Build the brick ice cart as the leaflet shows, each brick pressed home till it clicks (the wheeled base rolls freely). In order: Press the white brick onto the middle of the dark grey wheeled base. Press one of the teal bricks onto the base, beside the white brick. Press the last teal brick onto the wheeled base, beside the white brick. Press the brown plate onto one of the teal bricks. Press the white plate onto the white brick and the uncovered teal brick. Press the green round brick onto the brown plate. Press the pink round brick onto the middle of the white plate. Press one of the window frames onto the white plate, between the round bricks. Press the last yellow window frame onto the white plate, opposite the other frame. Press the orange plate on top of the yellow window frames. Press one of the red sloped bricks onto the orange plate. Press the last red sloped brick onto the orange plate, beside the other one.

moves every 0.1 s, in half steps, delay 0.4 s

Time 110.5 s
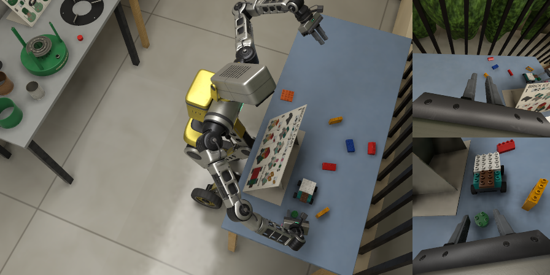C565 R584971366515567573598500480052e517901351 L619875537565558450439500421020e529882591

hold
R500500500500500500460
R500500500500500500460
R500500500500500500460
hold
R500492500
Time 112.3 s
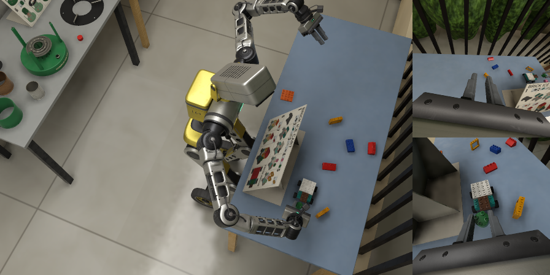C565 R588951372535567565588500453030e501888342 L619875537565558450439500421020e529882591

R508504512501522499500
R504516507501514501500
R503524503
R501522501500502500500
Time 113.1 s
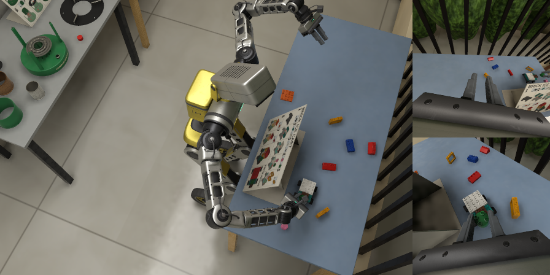C565 R591951378552567553571500429030e496886341 L619875537565558450439500421020e529882591

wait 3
R509502511
R516504521
R522506526
R522506526499502501500
R518510522
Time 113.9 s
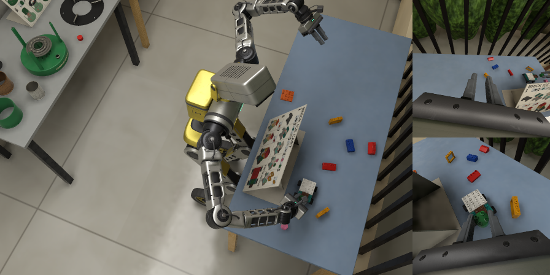C565 R592951379553567553571500429030e497886341 L619875537565558450439500421020e529882591

R512512514e519500504
R506514505e509502503
R503512503e506506503
R500512500e501504501
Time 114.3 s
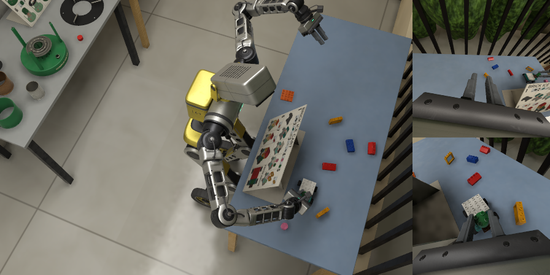C565 R596952384553567552570500429030e502887342 L619875537565558450439500421020e529882591

R500508500
R500506500
R500506500
R499504499
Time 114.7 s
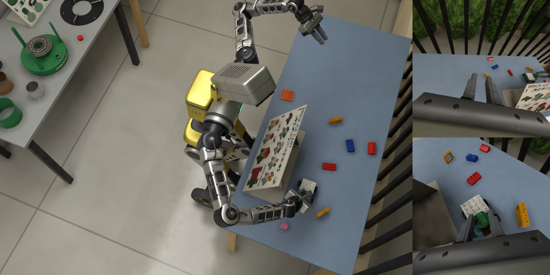C565 R597955385553567552570500429030e504888343 L619875537565558450439500421020e529882591

R499504499
hold
hold
hold
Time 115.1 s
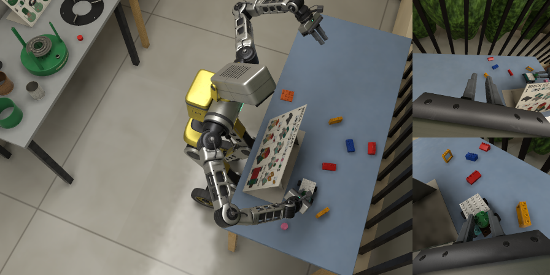C565 R597956385553567552570500429030e504888343 L619875537565558450439500421020e529882591

R500508500
R499514499
R496518499500500503500
R496524499499500504500
R496522502
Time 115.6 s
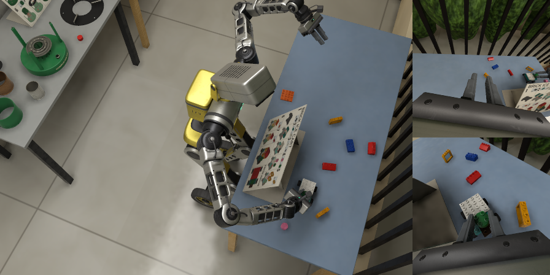C565 R597956385553567552570500429030e504889343 L619875537565558450439500421020e529882591

R493522499
hold
hold
R497516500
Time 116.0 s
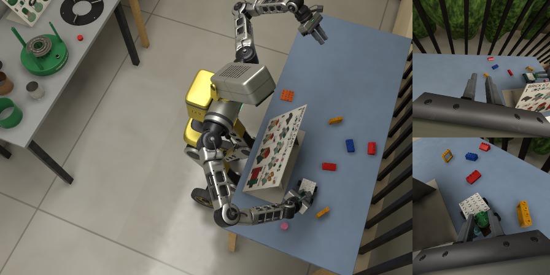C565 R597957385553567552570500429030e504889343 L619875538565557450439500421020e529882591

R497510500499500501500
R500506500
R500502500
hold
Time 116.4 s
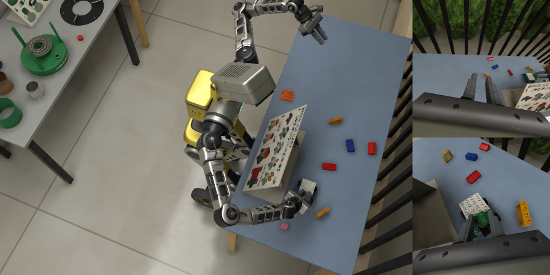C565 R597957385553567552570500429030e504889343 L619875538565557450439500421020e529882591

hold
hold
hold
R500502500500500500522
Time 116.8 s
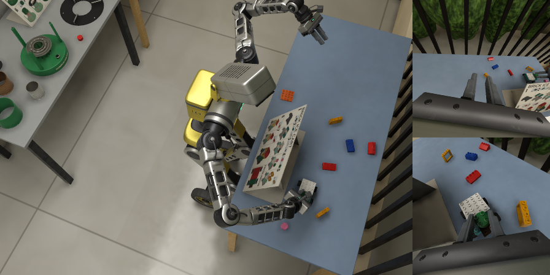C565 R597957385553567552570500429030e504889343 L619875537565558450439500421020e529882591

hold
hold
hold
R499494499
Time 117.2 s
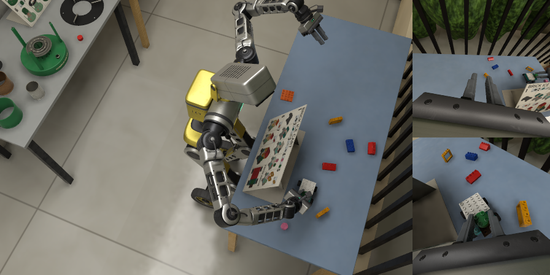C565 R597957385553567552570500429030e504889343 L619875537565558450439500421020e529882591

R497476497
R494458489
R489448474500502500500
R484446455500504500500
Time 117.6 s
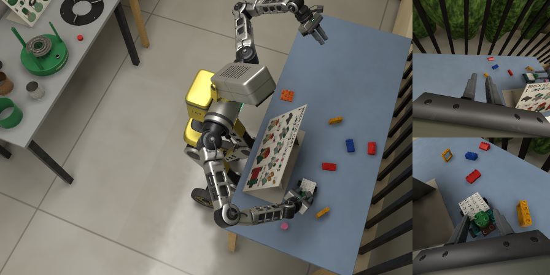C565 R597957385553567552570500429052e504889343 L619875537565558450439500421020e529882591

R480458430500508500500
R478472412500510500500
R478482400500512500500
R479488399500512500500
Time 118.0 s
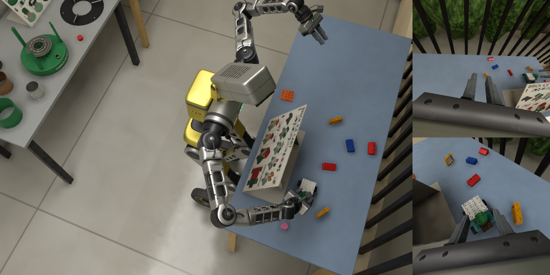C565 R595947379554567551569500428052e498884341 L619875537565558450439500421020e529882591

R479492399500512500500e480492498
R479492399500512500500
R479490399500512500500
R471494405500512500500
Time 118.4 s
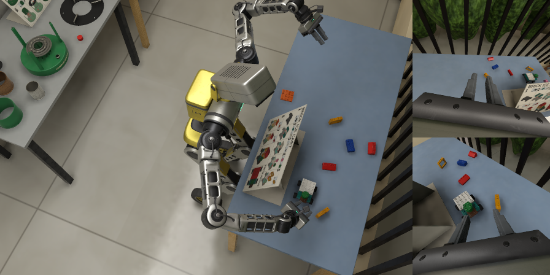C565 R590942359558567546563500422052e490883340 L619875537565558450439500421020e529882591

R455496420500514500500
R434500444500516500500
R419506487500514500500
R416514529500512500500
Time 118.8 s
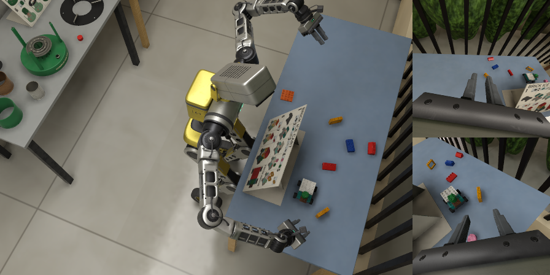C565 R585940338562567541556500417052e487882340 L619875537565558450439500421020e529882591

R427528552500510500500
R451544561500508500500
R489562558500506500500
R519570550
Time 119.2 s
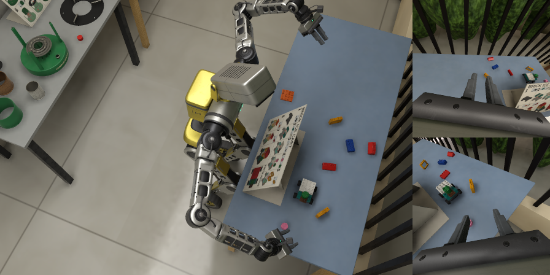C565 R569942334566567535547500412052e471880342 L619875537565558450439500421020e529882591

R528562537501502501500
R523550522
R515538511500502500500
R506528505
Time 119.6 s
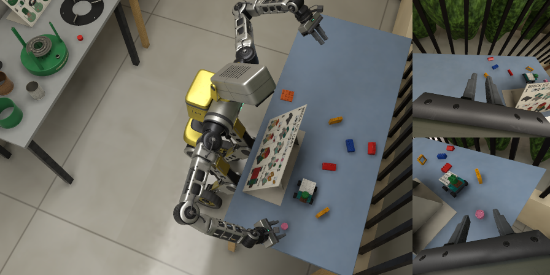C565 R565953346567567532543500409052e468880343 L619875537565558450439500421020e529882591

R501514501
hold
hold
R509510503
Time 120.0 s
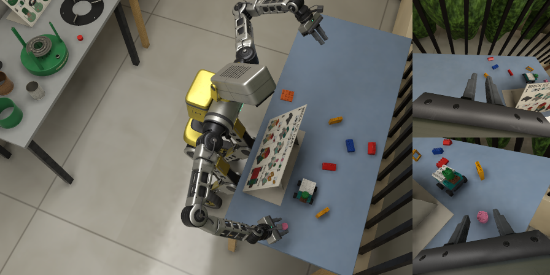C565 R568962349567567531541500409052e473884342 L619875537565558450439500421020e529882591

R516522507
R517528508
R514528508
R510524507
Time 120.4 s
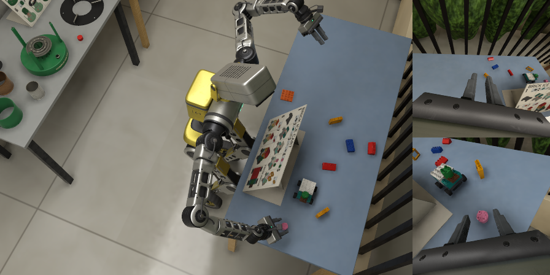C565 R569963349568567531541500409052e474885342 L619875537565558450439500421020e529882591

R507522504e517506499
R504516501
R500510500
R499506501
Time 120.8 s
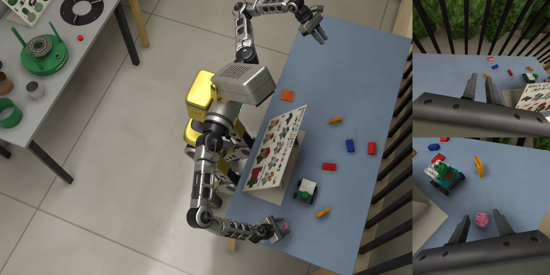C565 R572969351567567531542500409052e478888342 L619875537565558450439500421020e529882591

R500502500
hold
hold
R500500500500500500460
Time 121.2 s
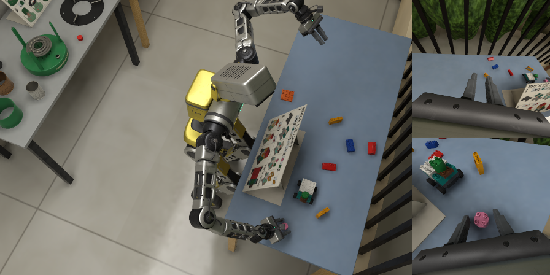C565 R573972351568567531541500409052e480889342 L619875537565558450439500421020e529882591

R500500500500500500460
R500500500500500500465
hold
R500498500
R500480500
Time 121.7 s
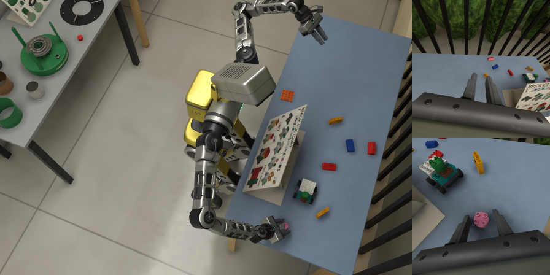C565 R573972351568567531541500409030e480889342 L619875537565558450439500421020e529882591

R501460501
R507442510500492500500
R516436521500482500500
R525444532500472500500
R531456543500466500500
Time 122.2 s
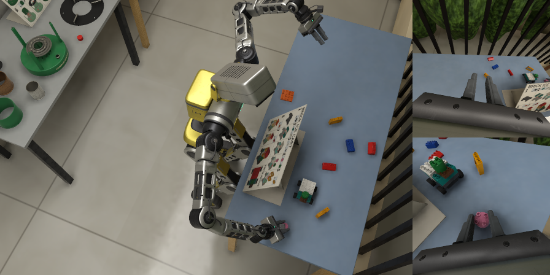C565 R573969351568567531541500409030e479887341 L619875537565558450439500421020e529882591

R534466545500464500500
R534472545500464500500
R536476544500462500500
R534480545500462500500
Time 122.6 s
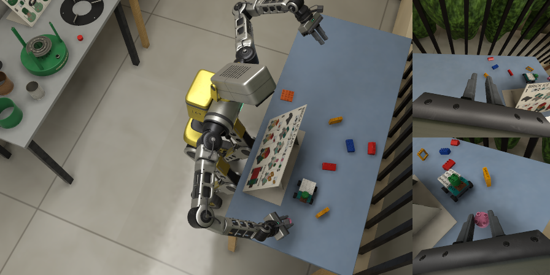C565 R577957356562567540554500416030e482884341 L619875537565558450439500421020e529882591

R533480544500464500500
R531480543500464500500e565502509
R533480541500462500500e570498513
R534480543500462500500e571498517
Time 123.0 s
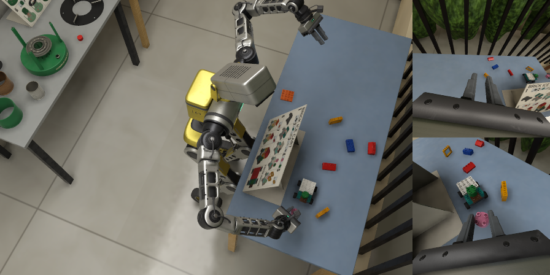C565 R584951366549567556575500434030e493885341 L619875537565558450439500421020e529882591

R531482543500464500500
R530484541500464500500
R531488540500464500500
R531492537500464500500
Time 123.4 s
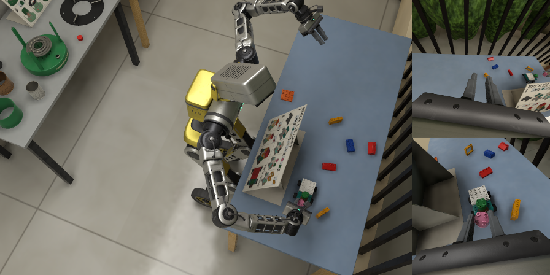C565 R590947374534567566589500454030e504885343 L619875537565558450439500421020e529882591

R524500530500470500500
R513512521500478500500
R506524511500488500500
R502528504499494499500
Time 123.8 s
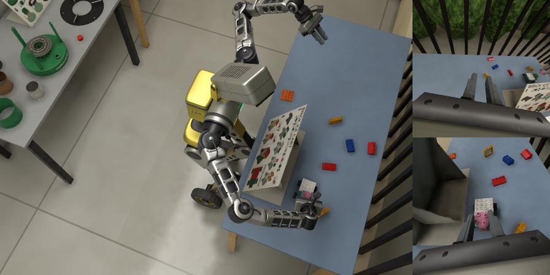C565 R597944384513567573599500483030e524886350 L619875537565558450439500421020e529882591

R500520500
hold
R500500500500500500500
hold
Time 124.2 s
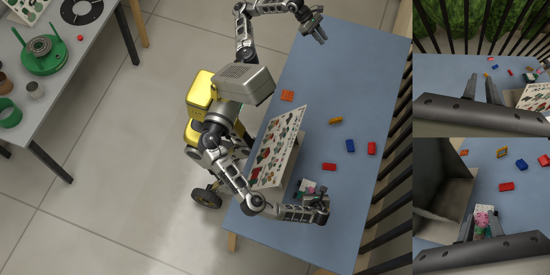C565 R600946387502567574600500497030e530888355 L619875537565558450439500421020e529882591

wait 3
R501504514501500501500
R501506531501498501500
R500512541
R501516540
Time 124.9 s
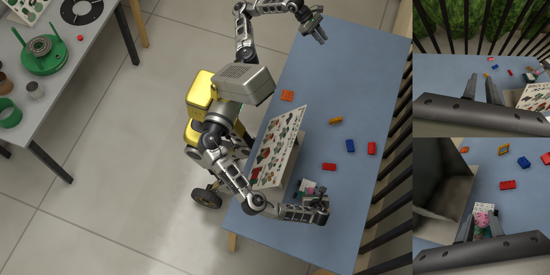C565 R600948388502567574600500498030e531890356 L619875537565558450439500421020e529882591

R500520527
R500522511
R500520503
R500516500
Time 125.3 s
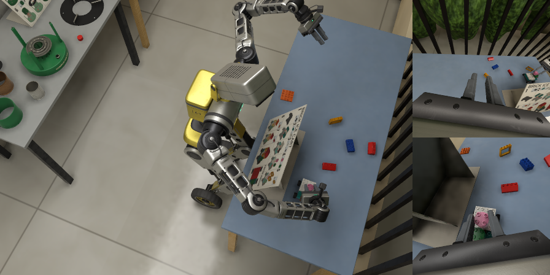C565 R600950394501567574600500499030e531891356 L619875537565558450439500421020e529882591

R500510500
R500508500
R500506500
R500506500
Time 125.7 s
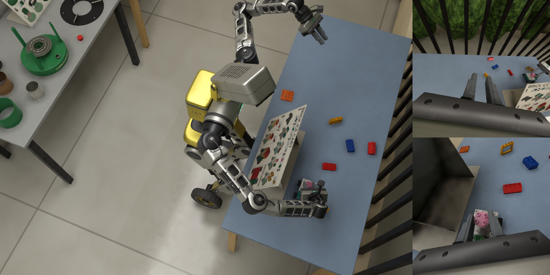C565 R600954396501567574600500499030e532893357 L619875537565558450439500421020e529882591

R500506500
hold
R499504499
R499504499499500501500
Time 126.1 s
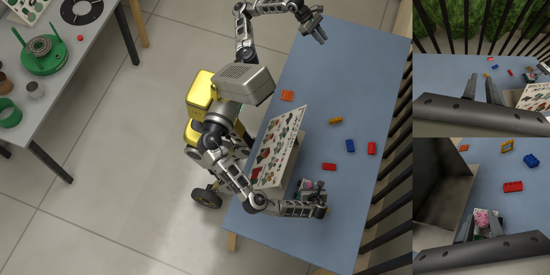C565 R600956396501567574600500499030e532894358 L619875537565558450439500421020e529882591

hold
hold
hold
R499508499
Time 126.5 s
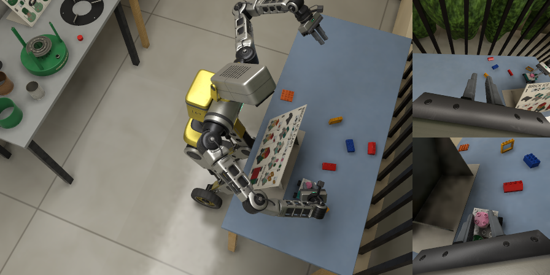C565 R600956397501567575600500499030e532894358 L619875537565558450439500421020e529882591

R499512499
R497518497
R496524499496498502500
R496522499
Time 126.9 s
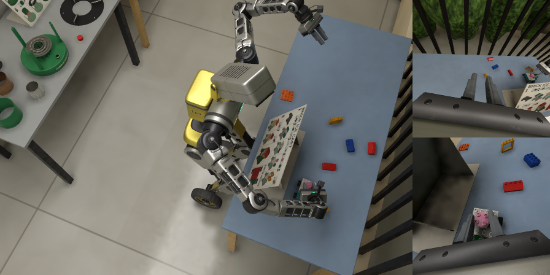C565 R600956396501567574600501499030e533894358 L619875537565558450439500421020e529882591

R496522499
hold
hold
R497516497497500503500
